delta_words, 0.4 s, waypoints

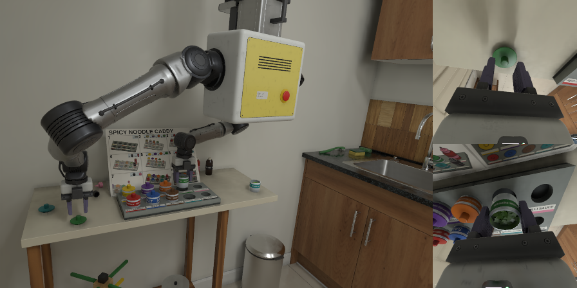R -117 461 1166, 0 100 0, 89 1 46, 51. L -448 486 876, 0 100 0, 88 0 47, 36. Base. Camera 537, 2 24 97, 100 -8 0

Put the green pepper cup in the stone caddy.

R left 1 down 6 near 1 tipaway 0 close 4 L down 6 near 1 tipaway 0 B500500500
